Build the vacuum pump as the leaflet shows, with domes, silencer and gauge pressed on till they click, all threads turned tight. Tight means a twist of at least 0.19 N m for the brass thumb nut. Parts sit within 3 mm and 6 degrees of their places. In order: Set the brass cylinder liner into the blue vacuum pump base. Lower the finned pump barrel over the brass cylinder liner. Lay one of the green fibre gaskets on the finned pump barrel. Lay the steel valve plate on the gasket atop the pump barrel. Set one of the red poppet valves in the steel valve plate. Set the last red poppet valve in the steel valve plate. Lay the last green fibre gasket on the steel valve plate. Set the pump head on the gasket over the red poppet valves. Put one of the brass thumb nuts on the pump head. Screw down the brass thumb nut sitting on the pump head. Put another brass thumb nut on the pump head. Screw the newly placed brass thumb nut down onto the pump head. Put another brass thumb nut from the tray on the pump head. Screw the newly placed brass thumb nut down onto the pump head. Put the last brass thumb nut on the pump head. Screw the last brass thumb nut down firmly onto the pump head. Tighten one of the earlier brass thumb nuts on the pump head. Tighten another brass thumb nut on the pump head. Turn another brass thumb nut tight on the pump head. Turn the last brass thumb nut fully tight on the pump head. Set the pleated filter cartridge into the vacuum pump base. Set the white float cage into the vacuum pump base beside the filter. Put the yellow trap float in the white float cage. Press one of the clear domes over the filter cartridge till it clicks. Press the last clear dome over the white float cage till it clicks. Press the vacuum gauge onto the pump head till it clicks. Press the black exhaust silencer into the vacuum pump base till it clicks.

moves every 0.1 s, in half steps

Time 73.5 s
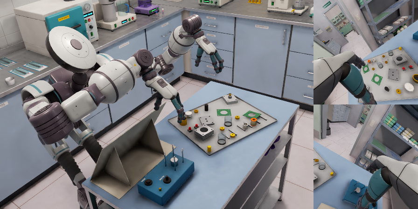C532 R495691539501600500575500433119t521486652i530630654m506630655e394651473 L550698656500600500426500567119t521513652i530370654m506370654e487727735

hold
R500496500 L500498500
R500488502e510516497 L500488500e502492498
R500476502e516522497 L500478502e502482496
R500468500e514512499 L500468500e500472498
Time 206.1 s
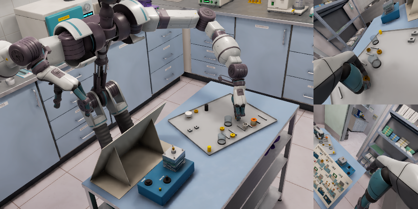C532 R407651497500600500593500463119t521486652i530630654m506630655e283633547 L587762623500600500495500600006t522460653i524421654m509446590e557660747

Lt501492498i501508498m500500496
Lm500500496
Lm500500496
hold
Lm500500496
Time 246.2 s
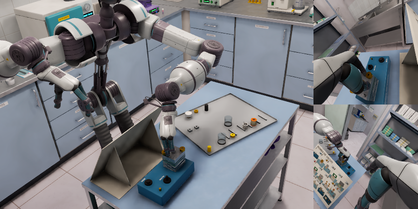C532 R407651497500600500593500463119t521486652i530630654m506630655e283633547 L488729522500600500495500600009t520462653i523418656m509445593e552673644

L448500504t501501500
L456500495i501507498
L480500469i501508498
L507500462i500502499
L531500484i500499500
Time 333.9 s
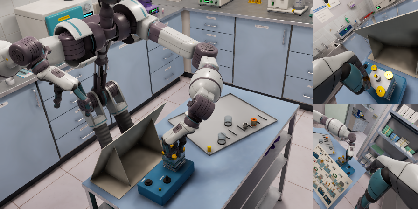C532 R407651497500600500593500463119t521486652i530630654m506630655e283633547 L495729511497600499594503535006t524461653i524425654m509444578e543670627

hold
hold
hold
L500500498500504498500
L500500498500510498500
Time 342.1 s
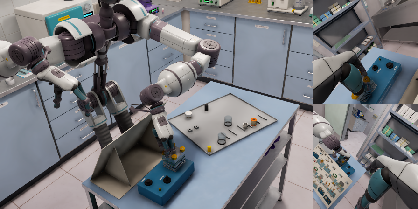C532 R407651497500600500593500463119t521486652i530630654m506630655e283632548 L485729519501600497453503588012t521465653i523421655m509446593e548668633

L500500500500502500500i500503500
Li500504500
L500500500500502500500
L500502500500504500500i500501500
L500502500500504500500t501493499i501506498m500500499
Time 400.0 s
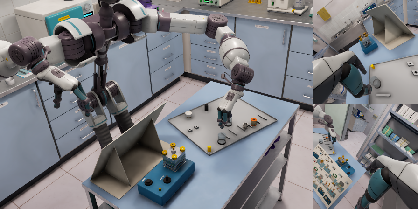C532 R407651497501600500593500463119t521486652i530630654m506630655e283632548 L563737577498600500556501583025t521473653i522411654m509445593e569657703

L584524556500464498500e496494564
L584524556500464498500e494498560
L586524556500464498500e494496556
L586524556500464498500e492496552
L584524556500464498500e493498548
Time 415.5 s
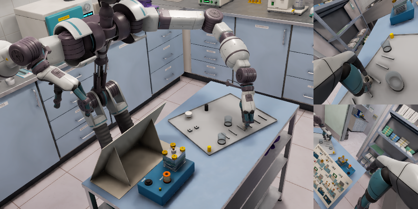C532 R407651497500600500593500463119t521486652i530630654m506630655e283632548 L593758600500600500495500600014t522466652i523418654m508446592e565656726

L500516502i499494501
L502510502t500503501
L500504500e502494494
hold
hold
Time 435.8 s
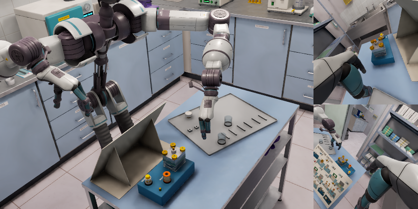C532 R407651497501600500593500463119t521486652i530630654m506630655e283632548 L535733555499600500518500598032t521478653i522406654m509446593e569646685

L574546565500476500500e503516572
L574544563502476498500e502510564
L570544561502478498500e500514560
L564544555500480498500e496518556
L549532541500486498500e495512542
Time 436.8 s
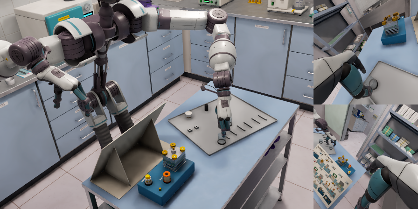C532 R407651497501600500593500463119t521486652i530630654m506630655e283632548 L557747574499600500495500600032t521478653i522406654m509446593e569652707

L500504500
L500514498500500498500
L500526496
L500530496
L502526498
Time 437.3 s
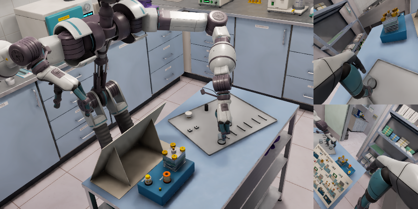C532 R407651497500600500593500463119t521486652i530630654m506630655e283632548 L557752573500600500495500600032t521478653i522406654m509446593e569654705

L500522500
L500518500
L500510500
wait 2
Lt500498500i500501500
Lt500495500i500504500
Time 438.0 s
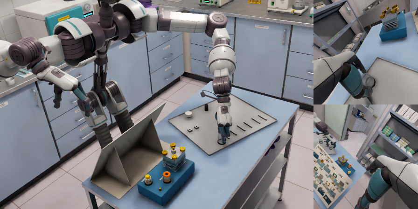C532 R407651497500600500593500463119t521486652i530630654m506630655e283632548 L557755573500600500495500600031t521478653i522406654m509446593e569656705

hold
Lt500496500i500504500
Lt500496500i500504500
Li501504500
Lt500496500i501504500
Lt500496500i501504500
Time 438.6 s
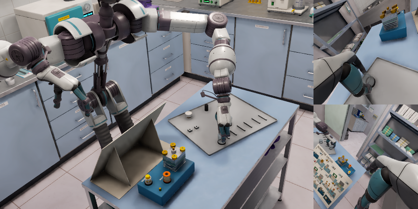C532 R407651497500600500593500463119t521486652i530630654m506630655e283632548 L557755573500600500495500600021t521471653i523413655m509446593e568656705

Lt500498500i500502500
Lt501492498i501508498m500500497
Lt501486497i502515497m500501496
Lt501484496i502517496
Lt501483496i502517496m500500496
Li502517496m500500496
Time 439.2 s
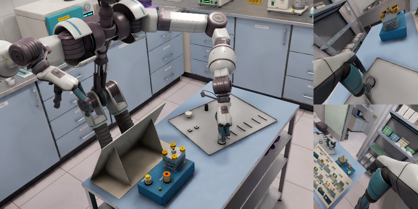C532 R407651497500600500593500463119t521486652i530630654m506630655e283632548 L557755573500600500495500600018t522469653i523415654m509446588e568656705

Lm500500496
Lm500500496
hold
Lm500500496
hold
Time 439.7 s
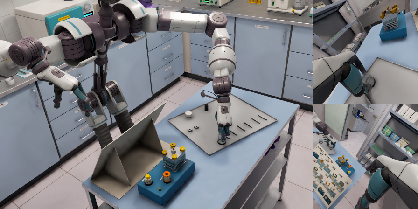C532 R407651497500600500593500463119t521486652i530630654m506630655e283632548 L557755573500600500495500600019t522469653i523415654m509446582e568656705

Lm500499497
hold
L500496498
L498476498
L492454493e504474498
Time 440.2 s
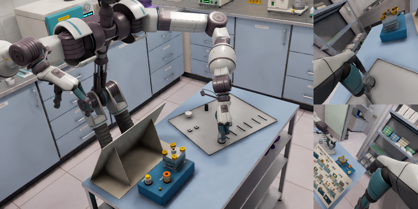C532 R407651497500600500593500463119t521486652i530630654m506630655e283632548 L557752573500600500495500600019t522469653i523415654m509445580e569656705

L476438474500498500500
L457436455
L444440438
L437448431502498500500e503486432
L435450429e501484426
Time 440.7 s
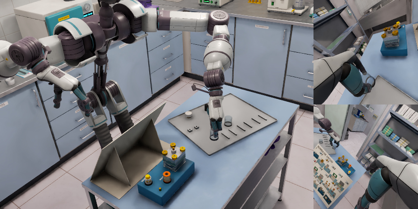C532 R407651497500600500593500463119t521486652i530630654m506630655e283632548 L544736559500600500493500600019t522469653i523415654m509445580e570650694

L435450429500498498500e497486426
L435450429e493486423
L435448429e491484423
L435452431500498500500e487486421
L433454429e484484419
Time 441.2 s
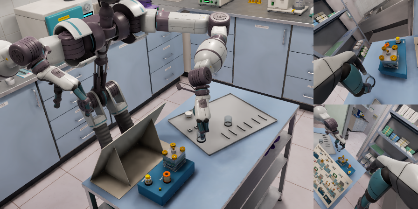C532 R407651497500600500593500463119t521486652i530630654m506630655e283632547 L526723540501600501491499600019t522469653i523415654m509445580e568646673

L433454427498498500500e480484416
L433460427e476486416
L431468427e472490412
L429472423498498500500e466492409
L427484423e460498409
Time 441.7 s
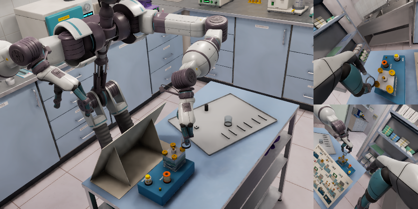C532 R407651497500600500593500463119t521486652i530630654m506630655e283632547 L507714520500600500490500599019t522469653i523415654m509445580e561643649

L427490421498498500500e454500411
L429510425e450512412
L433528427498498498500e447522418
L444550438e451534430
L455564451498498500500e458540447
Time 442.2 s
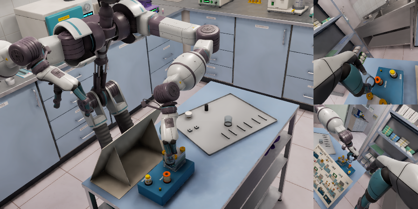C532 R407651497500600500593500463119t521486652i530630654m506630655e283632548 L490720501501600500488500599019t522469653i523415654m509445580e547646627

L470562468
L483542481
L495524492
L498512500
L502506502
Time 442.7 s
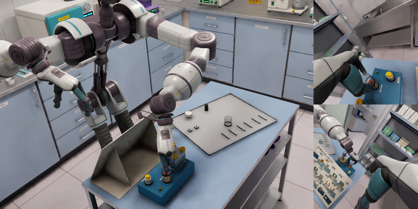C532 R407651497500600500593500463119t521486652i530630654m506630655e283632548 L486729497501600499488501599019t522469653i523415654m509445580e542653621

hold
hold
L500502500
hold
hold
hold
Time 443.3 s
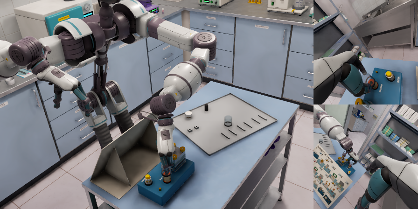C532 R407651497500600500593500463119t521486652i530630654m506630655e283632548 L486729497501600499488501599019t522469653i523415654m509445580e542654621

L500504500
L500508502500502500500
L500510502
L502510500
L502510500
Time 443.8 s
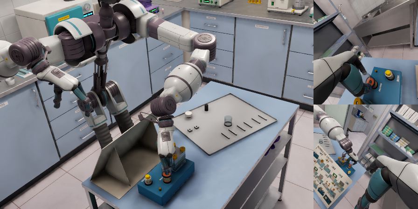C532 R407651497500600500593500463119t521486652i530630654m506630655e283632548 L486732497501600499489501599019t522469653i523415654m509445580e542655622

L500510500
L500510500
L500510500
L500510500
L498510500
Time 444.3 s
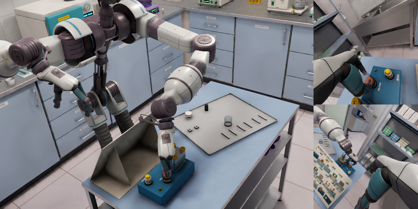C532 R407651497500600500593500463119t521486652i530630654m506630655e283632548 L486734497501600499489501599019t522469653i523415654m509445580e542657622

L498512500
L500510500
L502510500
L502510500
L500512502e498500498
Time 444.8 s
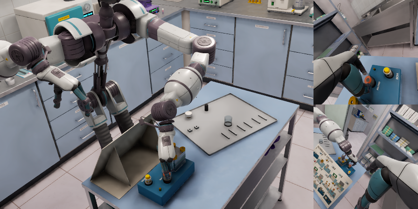C532 R407651497500600500593500463119t521486652i530630654m506630655e283632548 L486737497501600499489501599019t522469653i523415654m509445580e541659622

L500510500
L500508500
L500510500
L500510500
L500510500
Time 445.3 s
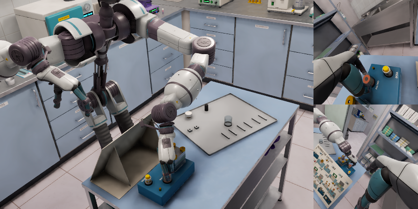C532 R407651497500600500593500463119t521486652i530630654m506630655e283632548 L486740497501600499489501599019t522469653i523415654m509445580e541660622

hold
hold
hold
Lt500479494i503521494m500499500
Lt502466489i506534488
Lt503460485i507540484
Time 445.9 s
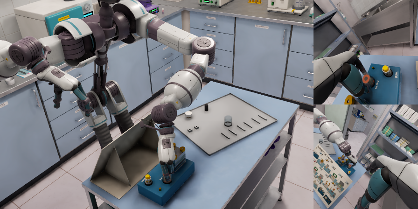C532 R407651497500600500593500463119t521486652i530630654m506630655e283632548 L486740497501600499489501599018t521468653i523415654m509444579e541660622

L500502500500498502500t504459485i507541484
L500508500m500500499
L500516500502500500500t506460485
L500524500t507459485i504540483
L500530500
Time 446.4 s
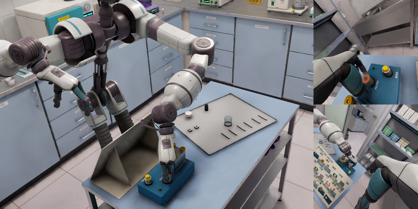C532 R407651497501600500593500463119t521486652i530630654m506630655e283632548 L486741497500600499488501599018t518468653i525415654m509444579e540661621

L500536500
L502540500
L504540500502500500500
hold
hold
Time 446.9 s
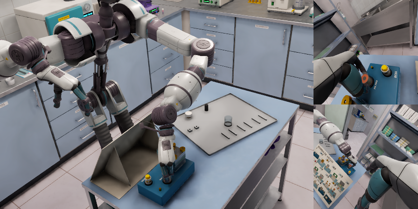C532 R407651497500600500593500463119t521486652i530630654m506630655e283632548 L486742497500600499489501599018t516468652i523416654m509444579e540662621

hold
L504520500t509461486i506537486
L504510500t508466489i505532489e502496500
L502502500t508469490i504530490e502490500
L500496502t506471491i502528491
L502496502t506473492i502526492
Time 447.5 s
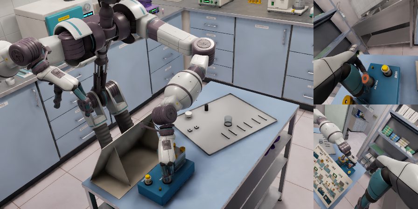C532 R407651497500600500593500463119t521486652i530630654m506630655e283632548 L486742497500600499489501599018t518469653i525416654m509444579e541661621

Lt506474493i502525493
Lt506475493i503524493
hold
L500500500500500500500t505476494i503524493
hold
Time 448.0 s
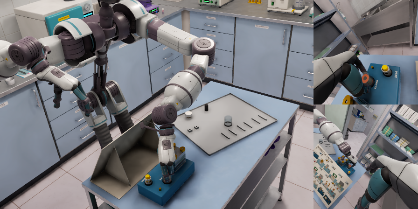C532 R407651497501600500593500463119t521486652i530630654m506630655e283632548 L486742497500600499489501599019t518469653i524416655m509444579e541661622

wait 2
L500500500500500500500
hold
Lt503475493
hold
Lt503476494i503522494
Lt502488498i502511498
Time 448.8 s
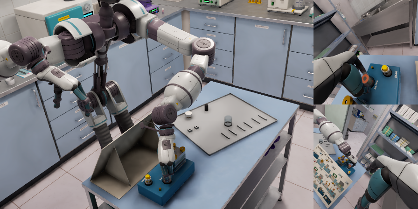C532 R407651497501600500593500463119t521486652i530630654m506630655e283632548 L486742497500600499489501599019t518470653i523416654m509444579e541661622

L502498502502498500500t501500500i501500500
Lt500501500i500499500
hold
Lt500501500i499500500
Lt500501500i499500500
L502500500t501506500i499496500m500500501
Lt502508500i499491499m500501507
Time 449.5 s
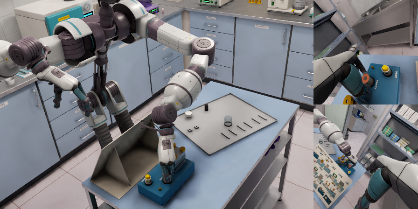C532 R407651497501600500593500463119t521486652i530630654m506630655e283632548 L486741497500600499489501599024t518473653i522412655m509444579e541661622

L500486500t503506500i499491499
L498462500i499496500m500500507
L504434504m500500507
L513412511i500502500m500500507e521444511
L532418528e534442530
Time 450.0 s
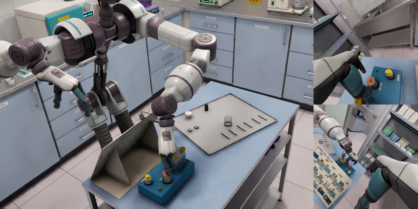C532 R407651497501600500593500463119t521486652i530630654m506630655e283632548 L487731498500600499488501599033t521479653i521405655m509445589e544653623

L557438548500502500500e546456555
L576464563e555474576
L583476570e554480584
L583494574502502502500e550490586
L581504574e546496587
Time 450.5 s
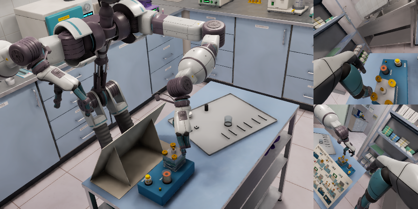C532 R407651497501600500593500463119t521486652i530630654m506630655e283632548 L507718514500600499490501599033t521479653i521406654m509445592e557646643

L577518575502502500500e540502587
L575522575e534504589
L573524577e530504590
L571526579e526504590
L571528581502502500500e522504592
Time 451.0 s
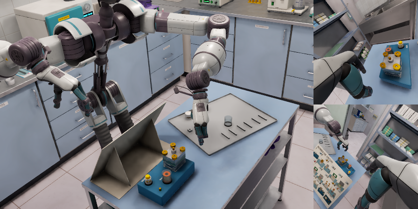C532 R407651497501600500593500463119t521486652i530630654m506630655e283632548 L527724535500600499491501600033t521479653i521406654m509445592e566647668

L568524583e518502591
L564526585e516502593
L560528586502502502500e512502591
L562526586e508500591
L560524586e502500590
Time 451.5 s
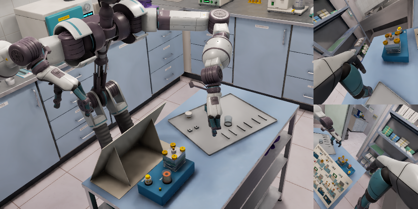C532 R407651497501600500593499463119t521486652i530630654m506630655e283632548 L544731558500600500493500600033t521479653i521406654m509445592e570647693

L558526590e498498590
L556526590500502500500e496496590
L554528592e492498588
L552526592e488498585
L550524594502502500500e484496585
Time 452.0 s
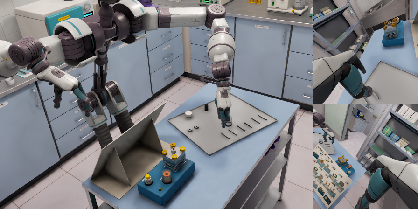C532 R407651497501600500593499463119t521486652i530630654m506630655e283632548 L560738583500600499494501600033t521479653i521406654m509445592e568647718

L546528595e482498583
L546526593e481496579
L542528589e479496573
L533522574
L522520554
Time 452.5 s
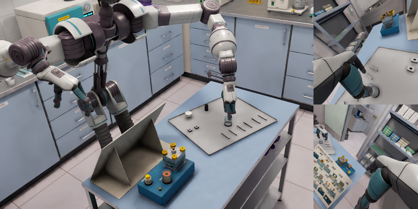C532 R407651497501600500593499463119t521486652i530630654m506630655e283632548 L571745607500600500494500600033t521479653i521406654m509445592e563646738

L512514529502502500500
L505506508
L502500500
hold
hold
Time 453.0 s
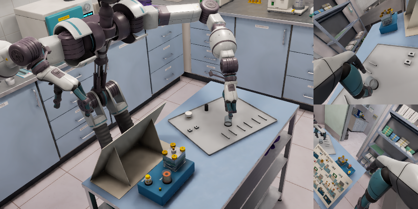C532 R407651497500600500593500463119t521486652i530630654m506630655e283632548 L573747611500600501495499600033t521479653i521406654m509445592e562647741

L500510500
L500524498
L500532498498500502500
L500528498
L500524500500498500500
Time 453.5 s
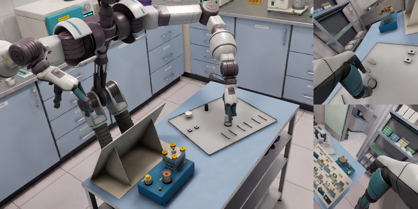C532 R407651497500600500593500463119t521486652i530630654m506630655e283632548 L573752611499600500495500600033t521479653i521406654m509445592e562649739

L500520500
L500514502
hold
L500502500
hold
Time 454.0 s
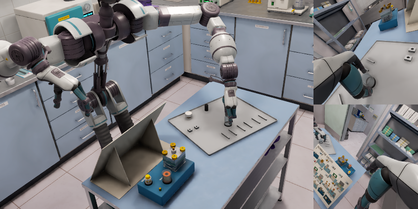C532 R407651497500600500593500463119t521486652i530630654m506630655e283632548 L573755611500600500494500600033t521479653i521406654m509445592e562650739

Li500499500
Lt500496500i500503500
Lt500495500i500504500
hold
Lt500496500i500504500
Lt500496500i500504500
